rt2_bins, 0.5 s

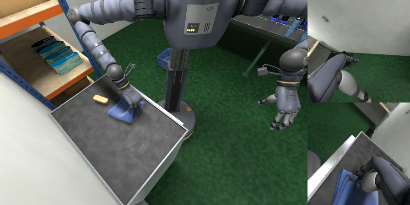R 283 -311 55, -5 -5 -100, 69 72 -7, 0, tips 16 36 125, 21 51 126, 8 51 126, -12 47 122, -27 49 109. L 470 249 201, 0 0 -100, -100 0 0, 96, tips 15 12 123, 21 -106 124, 4 -106 125, -13 -107 122, -28 -104 102. Camera 714 -218 727, -54 1 -84, 5 100 -3

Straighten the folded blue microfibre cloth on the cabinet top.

0 115 139 119 128 128 144 255 128 128 128 128 128 128 128 128 128 128 128 128 128 128 128 128 128 128 128 128 128 0 128 128 128 128 128 128 128 128 128 128 128 128 128 128 128
